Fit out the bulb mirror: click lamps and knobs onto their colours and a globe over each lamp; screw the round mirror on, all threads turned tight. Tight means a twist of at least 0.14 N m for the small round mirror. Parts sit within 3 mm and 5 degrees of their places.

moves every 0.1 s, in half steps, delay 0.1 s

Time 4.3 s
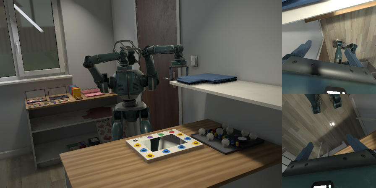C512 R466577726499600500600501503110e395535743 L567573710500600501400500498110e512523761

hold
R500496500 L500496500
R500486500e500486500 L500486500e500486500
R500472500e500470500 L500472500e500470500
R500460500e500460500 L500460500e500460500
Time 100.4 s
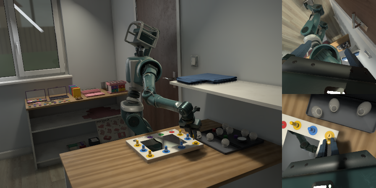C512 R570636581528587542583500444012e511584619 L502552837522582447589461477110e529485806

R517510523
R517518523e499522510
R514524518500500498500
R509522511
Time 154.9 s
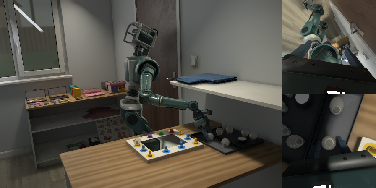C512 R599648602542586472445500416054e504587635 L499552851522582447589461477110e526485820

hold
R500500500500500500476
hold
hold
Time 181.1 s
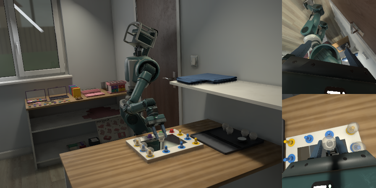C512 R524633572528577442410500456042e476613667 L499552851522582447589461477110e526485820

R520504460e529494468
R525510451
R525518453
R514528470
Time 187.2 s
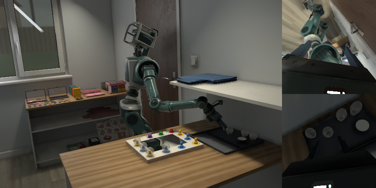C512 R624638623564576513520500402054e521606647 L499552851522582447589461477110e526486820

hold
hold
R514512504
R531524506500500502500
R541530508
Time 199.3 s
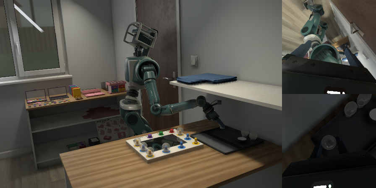C512 R626642636564577496494500400043e521618660 L499552851522582447589461477110e526486820

R409484431e434488481
R411484431e439488485
R411484429e445486488
R409484429e449486489
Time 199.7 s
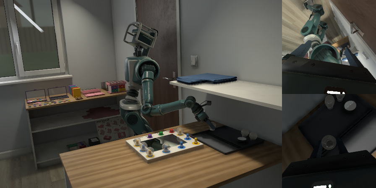C512 R606638620564576496494500400043e506616656 L499552851522582447589461477110e526486820

R411486429e455484490
R411486429e461482490
R409484429e465480489
R411484431e469480488
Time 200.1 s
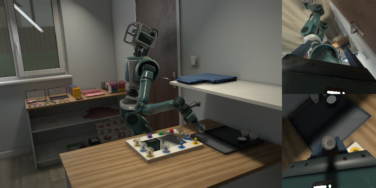C512 R585634604564576496494500400043e496612654 L499552851522582447589461477110e526486820

R413484431e474476484
R420488436e478476483
R446498454e490484488
R471510474
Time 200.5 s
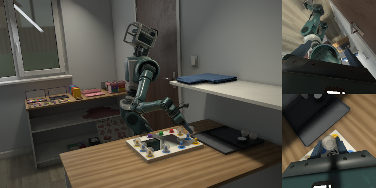C512 R566631589565576496494500400043e489607651 L499552851522581447589461477110e526486820

R490510488
hold
R500500500
hold
hold
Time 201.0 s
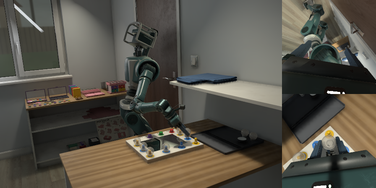C512 R562632586564576496494500400043e489606651 L499552851522582447589461477110e526485820

R520502499
R543506498
R555510496
R553518495
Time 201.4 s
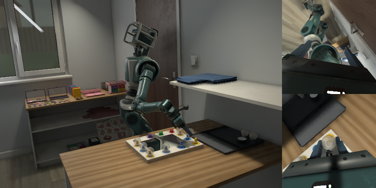C512 R568633585564576496494500400043e492606649 L499552851522582447589461477110e526485820

R533528499
R510536499
R500530500
R500520500
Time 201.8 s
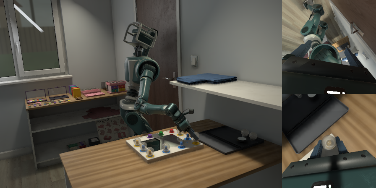C512 R574640585564576496494500400043e497606648 L499552851522581447589461477110e526485820

R500516500
R500516502
R500512502
hold
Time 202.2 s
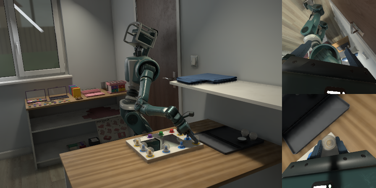C512 R575643585565576496493500400043e497607649 L499552851522582447589461477110e526485820

R498504502502500502500
hold
R498506502
R495518503501500504500
R494532503501500508500e505508505
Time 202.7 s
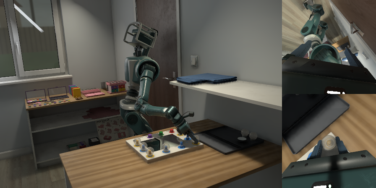C512 R574643585565576496493500400043e497607649 L499552851522581447589461477110e526485820

R489542505501500510500
R487550506503500510500
R487552508505500511500
R487554508
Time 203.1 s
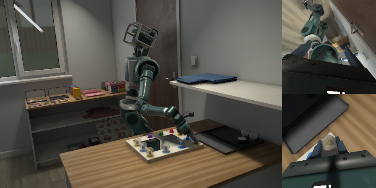C512 R574644584564577493493497400043e498608649 L499553852522581446589460477110e526486820

hold
hold
hold
R491530507507500507500
R495516503507498505500
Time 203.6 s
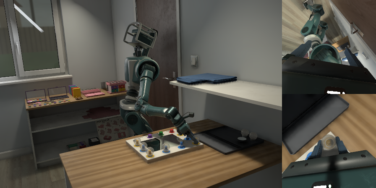C512 R574644584564577493493497400043e497608649 L499553852522581446589460477110e526486820

R497506504506498503500
R500498502504498501500
R500496502
hold
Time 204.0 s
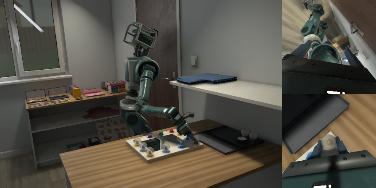C512 R574645584563577494493498400043e497608649 L499552851522582447589461477110e526486820

hold
R500500500500500500500
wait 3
R500500500500500500511
hold
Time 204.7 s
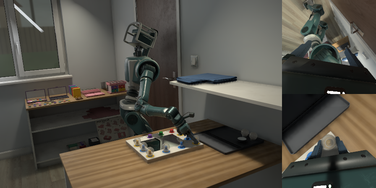C512 R574645584563577494493498400043e497608649 L499552851522582447589461477110e526486820

hold
hold
R500494500502500500500
R500480502504500499500
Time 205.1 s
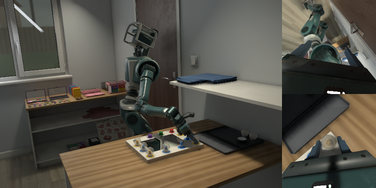C512 R574644584563577494494498400054e497608649 L499552851522582447589461477110e526486820

R500462502
R502446500
R502442500
R500454500
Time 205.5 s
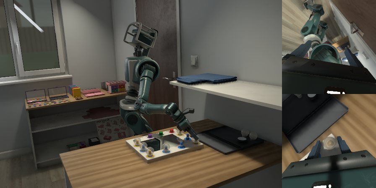C512 R574637585564577496493500400054e496605647 L499552851522582447589461477110e526486820

R500472500
R502488498
hold
R500500500
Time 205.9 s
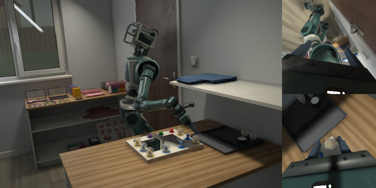C512 R574630585564577496494500400054e496603646 L499552851522582447589461477110e526486820

hold
B500499500
B499495500
B498488500
B498480500
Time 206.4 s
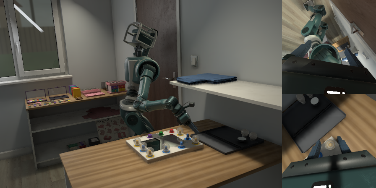C512 R575629583564577496494500400054e496603645 L499552850522581446589461477110e526486819

B497474500
B496471500
B496469500
B496468500
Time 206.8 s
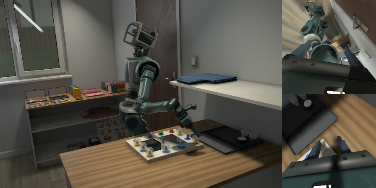C512 R575630571564577496494500400054e496603634 L500552838522581446589461477110e526486809

B496468500
B497471500
B497475500
B497481500
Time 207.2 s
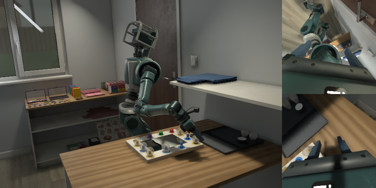C512 R576630557564577496494500400054e497603620 L500552824522582447589461477110e527486795

B498488500
B500495500
hold
hold
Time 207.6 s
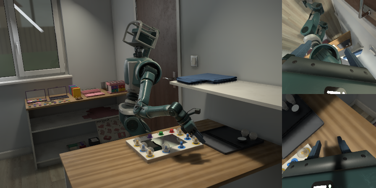C512 R576630553564577496494500400054e497603614 L501552819522582447589461477110e527486788

hold
hold
hold
hold
R514500516500498500500
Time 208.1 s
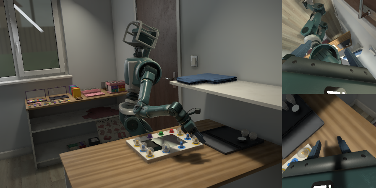C512 R576630553564577496494500400054e497603614 L501552820522582447589461477110e527486789

R534502533500496500500
R558506551500494500500
R578508565500492498500
R589508573500490498500
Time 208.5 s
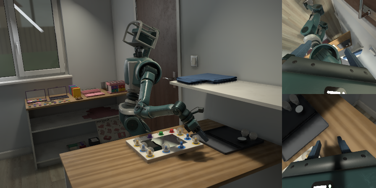C512 R583630560564577498496500400054e499604615 L501552820522582447589461477110e527486789

R590508575500488500500e540512504
R590508575500490500500e546510502
R590508577500490500500e548506503
R590508575500490500500
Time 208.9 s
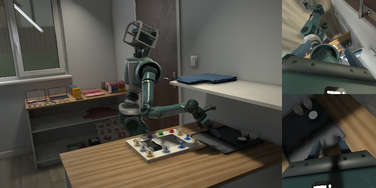C512 R603632577564577502504500400054e507607615 L501552820522581447589461477110e527486789

R588508575500490498497
R588510575500488498500
R589510573500488500500e567502509
R589508573500490500500e572502516
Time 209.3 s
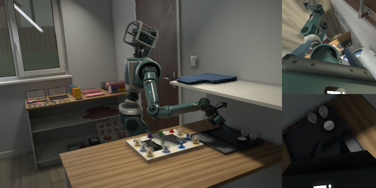C512 R623634594564577508512500401051e519607616 L501552820522582447589461477110e527486789

R579508568500492498500e568502522
R560514549502494498500
R534520529502496500500
R514514512500498500500
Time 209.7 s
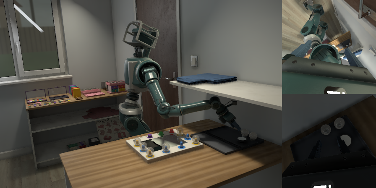C512 R640636608563577512519500402051e534607620 L501552820522582447589461477110e527486789

R504504503
hold
R500500500
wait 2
R516512504
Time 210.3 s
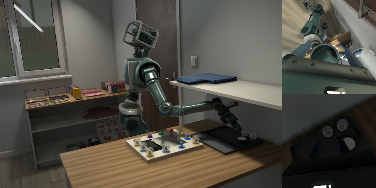C512 R642638609563577513520500402051e536607621 L501552820522582447589461477110e527486789

R533526509
R541534510
R543532508
R537528507
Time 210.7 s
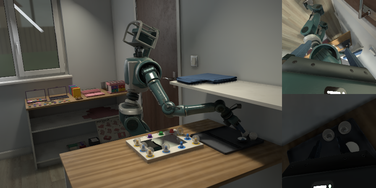C512 R648643611563577513520500402051e541607624 L501552820522582447589461477110e527486789

R527524506500500500497
R516514504
R506504501
R502500500
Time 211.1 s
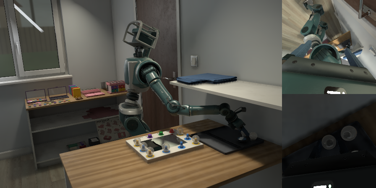C512 R655648612563577513520500402048e548606627 L501552820522582447589461477110e527486789

hold
R500500500
R500500500500500500482
hold
hold
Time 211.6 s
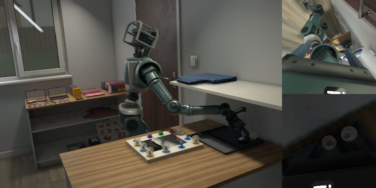C512 R655648612563577513520500402043e549606627 L501552820522582447589461477110e527486789

hold
hold
hold
R498480500
R492460499
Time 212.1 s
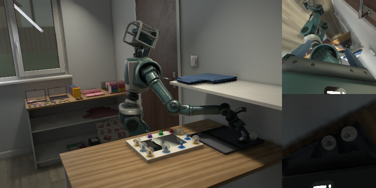C512 R655647613563577513520500402042e549606627 L501552820522582447589461477110e527486789

R465448493500494500500e465500475
R433450489500490500500e438504465
R407466485500486500500e416506462
R393482483500482500500e404506464
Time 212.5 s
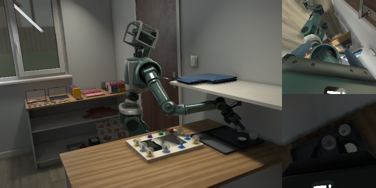C512 R645637611563576515524500403042e541606622 L501552820522582447589461477110e527486789

R387490482502482500500e403504472
R387492482502482502500e405504483
R387492482500482502500e410504493
R387492482500482500500e413504500
